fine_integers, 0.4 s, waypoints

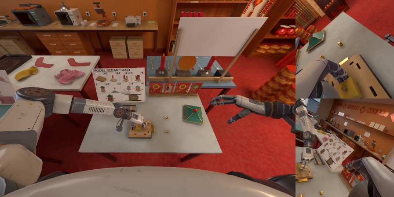R 370 -351 1118, 10 47 -88, 64 64 42, 96, tips 15 -12 123, 21 106 124, 4 106 125, -13 107 122, -28 104 102. L 413 65 847, 0 0 -100, 1 100 0, 39, tips 15 -18 124, 23 -72 126, 6 -73 125, -10 -42 56, -22 -42 51. Base. Head 0 51. Camera 126 0 1526, 63 0 -78, 0 -100 0
37018,-35081,111782,-10529,-27783,-7571,9600,1498,-1210,12304,2110,10573,12421,396,10640,12530,-1254,10678,12159,-2814,10442,10219,41300,6522,84708,-95,-31379,24,3914,1504,-1835,12424,2330,-7245,12553,636,-7253,12527,-1046,-4206,5579,-2217,-4201,5063,0,0,0,14,8947

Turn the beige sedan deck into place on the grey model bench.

36992,-35094,111790,-10528,-27785,-7574,9600,1492,-1200,12307,2113,10562,12425,393,10631,12533,-1256,10666,12164,-2815,10434,10224,41306,6458,84649,-110,-31384,0,5287,1497,-957,12457,2348,-8213,12562,642,-8223,12546,-1031,-4147,5685,-2150,-4117,5098,-3,8,-1,16,8946
